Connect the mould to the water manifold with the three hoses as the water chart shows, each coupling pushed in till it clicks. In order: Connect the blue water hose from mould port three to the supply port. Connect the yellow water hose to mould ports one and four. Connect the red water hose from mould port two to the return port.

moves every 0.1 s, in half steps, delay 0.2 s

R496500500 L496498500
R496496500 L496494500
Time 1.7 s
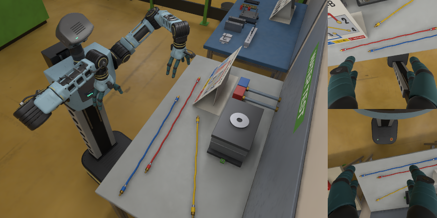C550 R431697431500600500564500577112t519434631i519566631m481566631r481434631e380657376 L516695482500600500436500423112t519566631i519434631m481434631r481566631e485662548

R497486499e500488500 L497486499e501486497
R497472499e500472500 L497472499e501472497
R497456499e502458499 L497456499e501456497
R496442500e500448500 L496440500e501446497
R496432500e501444502 L496430500e500440496
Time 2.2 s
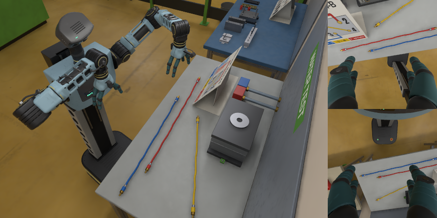C550 R431695430500600500564500577112t519434631i519566631m481566631r481434631e380655376 L516693482500600500436500423112t519566631i519434631m481434631r481566631e485661548

R496434500e501442502 L496434500e500440496
R497440499e501444502 L496440500e499442498
R498444501e500446500 L496444502e499444498
R498448501e502448499 L498446501e501446497
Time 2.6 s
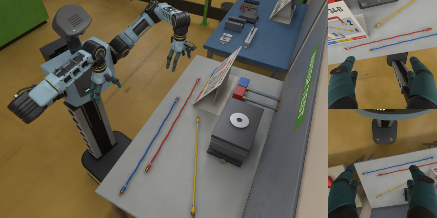C550 R431685430500600500564500577112t519434631i519566631m481566631r481434631e380646376 L516683482500600500436500423112t519566631i519434631m481434631r481566631e485652548

R496448502e502448499 L498446501e501446497
R496448500e501448497 L497446499e501446497
R496446500e499448498 L496446500e502446499
R497444499e500446500 L496444500e501446497
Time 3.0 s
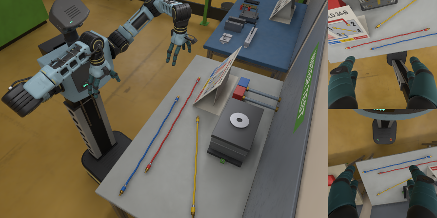C550 R431675431500600500564500577112t519434631i519566631m481566631r481434631e380635376 L516673482500600500436500423112t519566631i519434631m481434631r481566631e485640548

R497446499e500448500 L496446500e501446497
R497448499e500448500 L496448500e501446497
R496448500e501448497 L496448500e501446497
R496452500e501448497 L496450500e502446499
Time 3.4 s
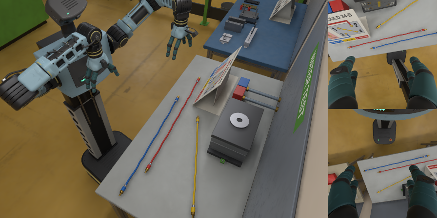C550 R431667431500600500564500577112t519434631i519566631m481566631r481434631e380629376 L516666482500600500436500423112t519566631i519434631m481434631r481566631e485634548

R496462500e500454496 L496460500e503452501
R496476500 L496476500
hold
hold
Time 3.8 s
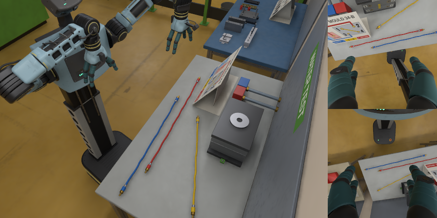C550 R431659431500600500564500577112t519434631i519566631m481566631r481434631e380619376 L516657482500600500436500423112t519566631i519434631m481434631r481566631e485624548

L497496499
hold
hold
hold
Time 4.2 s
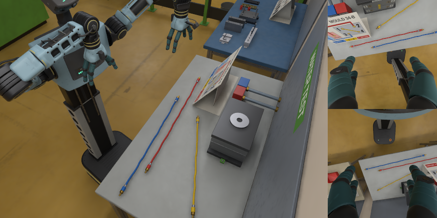C550 R431658431500600500564500577112t519434631i519566631m481566631r481434631e380618376 L516657482500600500436500423112t519566631i519434631m481434631r481566631e485624548

B501501500
B504506502
B508514505
B514524508
B519533511
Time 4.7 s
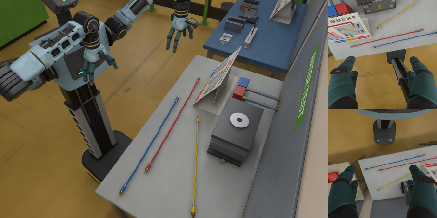C550 R431658431500600500564500577112t519434631i519566631m481566631r481434631e381618376 L516656482500600501436501423112t519566631i519434631m481434631r481566631e486624549

R511500508 B523540513
B527546515
B530552517
B533557519
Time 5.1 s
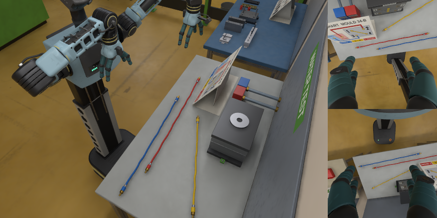C550 R453658440500600500561500579112t519434631i519566631m481566631r481434631e404618383 L535657494500600500439500421112t519566631i519434631m481434631r481566631e502624560

B534560520
B535562521
B536563521
B536562520
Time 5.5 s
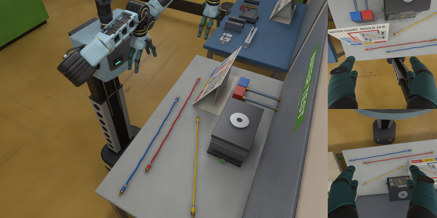C550 R481658453500600500556500583112t519434631i519566631m481566631r481434631e436618394 L561657513500600500444501417112t519566631i519434631m481434631r481566631e524624577

B534559519
B531555519
B529551517
B526545515
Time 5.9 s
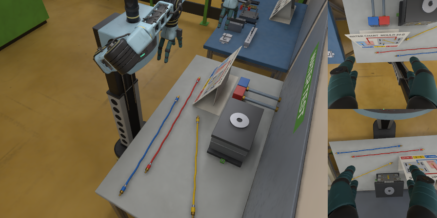C550 R507658468499600500552500585112t519434631i519566631m481566631r481434631e461618404 L584657531500600500448500415112t519566631i519434631m481434631r481566631e540624590

B522538512
B517530510
B513521507
B508512504
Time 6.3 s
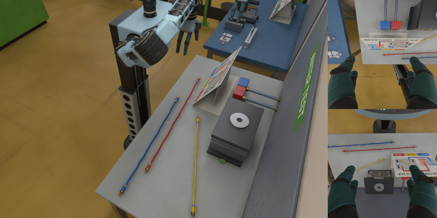C550 R528658481500600500548500588112t519434631i519566631m481566631r481434631e488618417 L602657548500600500452500412112t519566631i519434631m481434631r481566631e558624607

hold
hold
hold
hold
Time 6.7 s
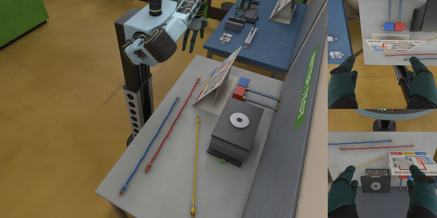C550 R531658483500600500548500588112t519434631i519566631m481566631r481434631e492618419 L604657550500600500452500412112t519566631i519434631m481434631r481566631e561623609

hold
hold
hold
hold
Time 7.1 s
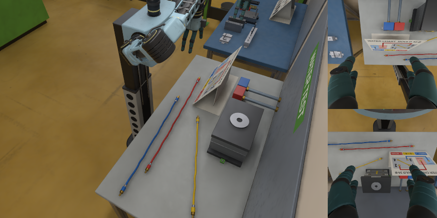C550 R531658483500600500548500588112t519434631i519566631m481566631r481434631e492618419 L604657550500600500452500412112t519566631i519434631m481434631r481566631e561624609

hold
hold
hold
hold
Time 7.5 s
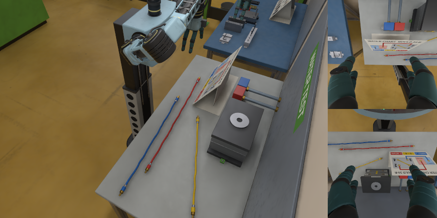C550 R531658483500600500548500588112t519434631i519566631m481566631r481434631e492618419 L604657550500600500452500412112t519566631i519434631m481434631r481566631e561624609

hold
E487507
E465519
E445530
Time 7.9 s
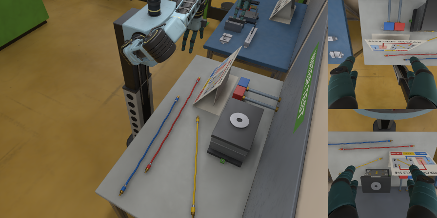C550 R531658483500600500548500588112t519434631i519566631m481566631r481434631e492618419 L604657550500600500452500412112t519566631i519434631m481434631r481566631e561624609

E443531
E460522
hold
hold
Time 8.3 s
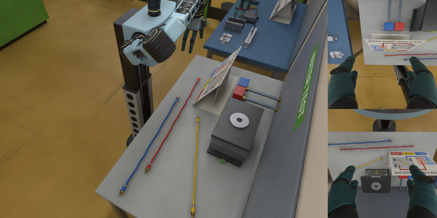C550 R531658483500600500548500588112t519434631i519566631m481566631r481434631e492618419 L604657550500600500452500412112t519566631i519434631m481434631r481566631e561624609

hold
hold
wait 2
R492506490500502500500t500508500i500492500m500492500r500508500 L496502497498502501500t500492500i500508500m500508500r500492500
R489516476500506500500t500512500i500488500m500488500r500512500 L497508495498506501500t500488500i500512500m500512500r500488500e509512500
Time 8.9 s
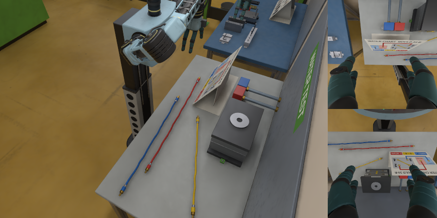C550 R531658483500600500548500588112t519434631i519566631m481566631r481434631e492618419 L604657550500600500452500412112t519566631i519434631m481434631r481566631e561624609

R480532452500514500500t500511500i500489500m500489500r500511500 L497518490495514503500t500489500i500512500m500512500r500488500e516522500
R474550428500522500500t500511499i500490499m500490499r500510499 L499528485494520506500t500489500i500511500m500511500r500489500e522532502
R466566405500528500500t500511500i500489500m500489500r500511500 L498538480490526508500t500489500i500511500m500511500r500489500e523536501
R461578387500534500500t500511500i500489500m500489500r500511500 L499546478489530508500t500489500i500511500m500511500r500489500
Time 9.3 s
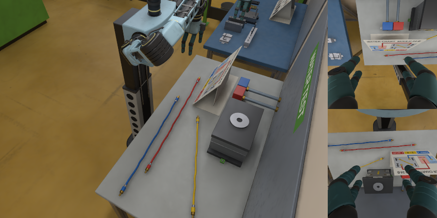C550 R529662477500600500553500585089t519448631i519553631m481553631r481447631e488622414 L604659549498600498447498415089t519553631i519447631m481447631r481553631e563627610

R457584380500536500500t500512500i500488500m500488500r500512500 L499550478487532509500t500489500i500511500m500511500r500489500
R455586376498536501500t500512500i500489500m500489500r500511500 L499550478487534509500t500489500i500511500m500511500r500489500
R453586377498536501500t500512500i500489500m500489500r500511500 L500550479487534509500t500489500i500511500m500511500r500489500
R453588377498538501500t500512500i500488500m500488500r500512500e379578471 L500552479487534509500t500488500i500511500m500511500r500489500
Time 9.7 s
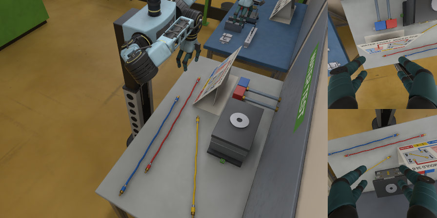C550 R524674461500600501567499575065t519461631i519542631m481542631r481458631e476630405 L605666546493600493435490425066t519540631i519458631m481458631r481542631e565631610

R451588381498538501500t500505500i500488500m500488500r500512500 L500552479487534509500t500495500i500512500m500512500r500488500
R449590382498538501500t500505500i500495500m500495500r500505500 L502552478487534509500t500494500i500505500m500505500r500495500
R444590385498538501500t500501500i500498500m500498500r500502500 L502550478487534509500i500506500m500506500r500494500
R440592387496538502500t500507499i500492498m500492498r500508498 L502552478487534509500t500493499i500509498m500509498r500491498
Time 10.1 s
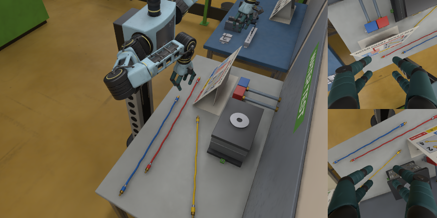C550 R517688441500600501581499559040t519472631i519529632m481529632r481471632e456644399 L605675542485598489422481440042t519529631i519471632m481471632r481529632e568634609

R436594391496538500500t500501499i500498499m500498499r500502499 L502552478487534509500t500498499i500502499m500502499r500498499
R432596396496538500500t500506499i500491498m500491498r500509498 L502552478487534509500i500501500m500501500r500499500
R426598399496538500500t500498501i500501501m500501501r500499501 L502550478487532509500t500502500
R421598402498538501500t500498501 L501548481488532507500i500499500m500499500r500501500
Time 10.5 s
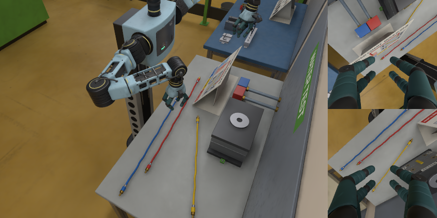C550 R508704422500600501591499541031t519477630i519524630m481524630r481476630e437656401 L605683538477596486414473458031t519524631i519476631m481476631r481524631e570637607

R419598406498538501500i500503501m500503501r500497501e422532557 L501546481488530507500
R415598407498538501500e436526553 L501546481488530507500
R416598409496538500500e443518550 L501548481489530508500
R414600410496538502500e456510540 L501550481489532508500
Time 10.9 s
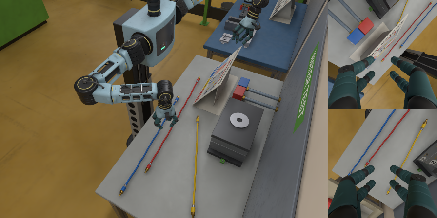C550 R494722405500600502598499518033t519475631i519524631m481524631r481476631e418664412 L606692534468593484409465478034t519525631i519475631m481475631r481525631e574639602

R412600411496536502500e467506532 L499552482487532509500
R412600414496536502500e477506524 L498552483487532509500
R410598415497538499500e485506518 L496554484487534509500
R407598418497538499500e495504507 L496554484487534509500
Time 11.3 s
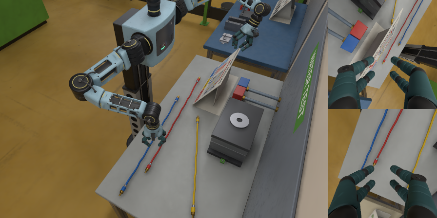C550 R481739390500600501600500497033t519475631i519525631m481525631r481475631e412666418 L606701531460590484409459497034t519525631i519475631m481475631r481525631e578643597

R405600418497538499500e502504499 L493554483487534509500
R406600419496538502500e513498486 L493554483487534509500
R406600419496538502500e530486468 L491554484487534509500
R408596420496538502500e553472446 L494554485489532508500
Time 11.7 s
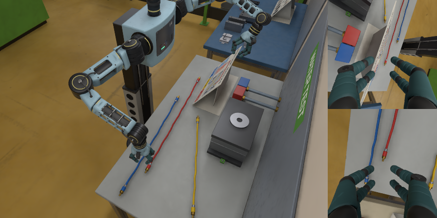C550 R466755377501600502597500476033t519475631i519525631m481525631r481475631e411667419 L605710528452587487413454518034t519525631i519475631m481475631r481525631e581646591

R413590425498534501500e566470441 L493550488489530508500
R424578432496530500500e572484440 L494544489489526506500
R441558446496524500500e564496454 L496532493493520504500
R459540463496516500500e550502466 L495522496495512503500
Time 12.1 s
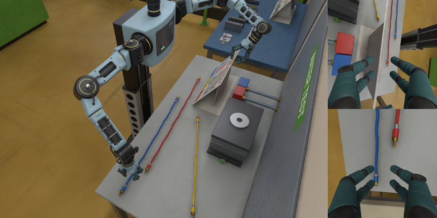C550 R452771365500600502590501457033t519475631i519525631m481525631r481475631e420663410 L604718525445583490420452536034t519525631i519475631m481475631r481525631e584651585

R477520479
hold
hold
R500498500498500501500
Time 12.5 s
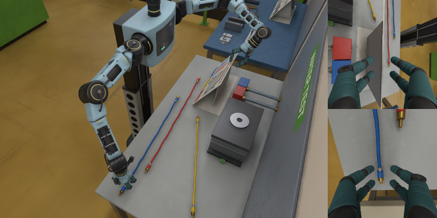C550 R447776360500600501587500451033t519475631i519525631m481525631r481475631e426663406 L603721524443582492423451541034t519525631i519475631m481475631r481525631e584653583

hold
hold
hold
hold
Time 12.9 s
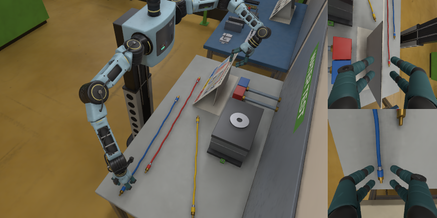C550 R447776360500600500587500451033t519475631i519525631m481525631r481475631e427663406 L603721524444582492423451541034t519525631i519475631m481475631r481525631e585653583

hold
R499498507 L498498505
hold
L498498505
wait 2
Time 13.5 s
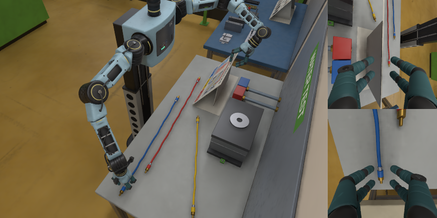C550 R447776360500600500587500451033t519475631i519525631m481525631r481475631e426663406 L603721525444582492423451541034t519525631i519475631m481475631r481525631e584653583

L490516508t500496500i500504500m500504500r500496500
L483532511
L477544517t500496500i500504500m500504500r500496500
L477544517t500496500i500504500m500504500r500496500
L481536515t500496500i500504500m500504500r500496500
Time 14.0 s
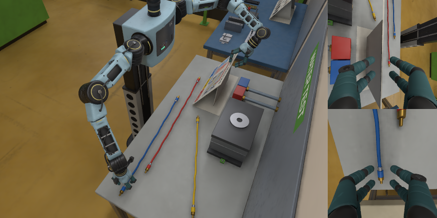C550 R447776360500600500587500451033t519475631i519525631m481525631r481475631e426663406 L602724525444582492423451541028t519522631i519478631m481478631r481522631e584654585

L485526510t500496500i500504500m500504500r500496500
L490516508t500496500i500504500m500504500r500496500
Lt500496500i500504500m500504500r500496500
Lt500496500i500504500m500504500r500496500
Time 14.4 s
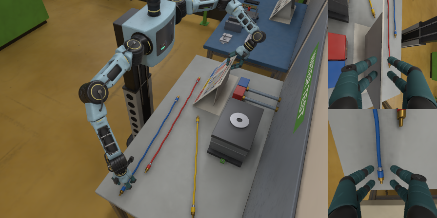C550 R447776360500600500587500451033t519475631i519525631m481525631r481475631e426663406 L599729527444582492423451541020t519518631i519482631m481482631r481518631e584656586

Lt500496500i500504500m500504500r500496500
Lt500496500i500504500m500504500r500496500
Lt500496500i500504500m500504500r500496500
Lt500496500i500504500m500504500r500496500
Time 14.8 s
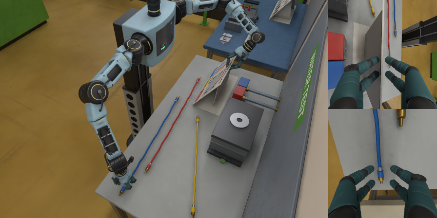C550 R447776360500600500587500451033t519475631i519525631m481525631r481475631e426663406 L599730527444582492423451541009t519512631i519487631m481487631r481513631e584656587

Lt500496500i500504500m500504500r500496500
Lt500496500i500504500m500504500r500496500
Lt500501500i500504500m500499500r500496500
Lt500501500i500499500m500499500r500496500
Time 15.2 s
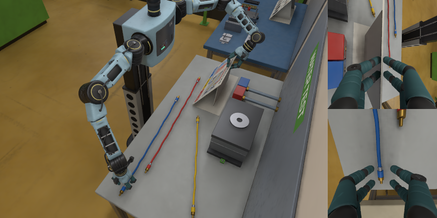C550 R447776360500600500587500451033t519475631i519525631m481525631r481475631e426663406 L599730527444582492423451541001t519508631i519491631m481491631r481509631e584656587

Lt500488494i500517491m500518491r500484492
Lt500476486i500533477m500534477r500468477
Lt500469478i500543462m500543463r500459462
Lt500471479i500541463r500460463
Lr500461464
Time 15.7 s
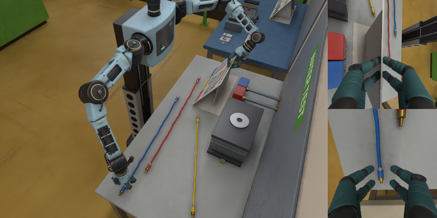C550 R447776360500600500587500451033t519475631i519525631m481525631r481475631e426663406 L599730527444582492423451541000t519505630i519493630m481493630r481505630e584656587

L498492505m500541464
L498480508
L495460521500496500500
L491442537500490500500
L485440563500480500500
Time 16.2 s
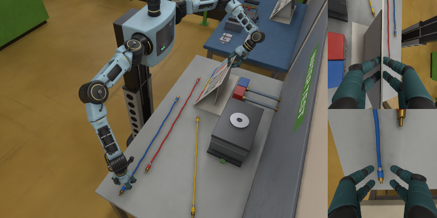C550 R447776360500600500587500451033t519475631i519525631m481525631r481475631e426663406 L599728528444582491423452541000t519505630i519493630m481493630r481505630e583655588

L477456590500472500500
L473476608501466502500
L470492619499464503500
L471498621499462503500
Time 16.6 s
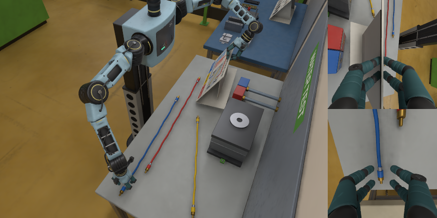C550 R447776360500600500587500451033t519475631i519525631m481525631r481475631e426663406 L596720540447583484417453530000t519505630i519493630m481493630r481505630e576653604

L473500622499460503500
L479500619501458502500
L486498615502456504500
L493498609502456504500
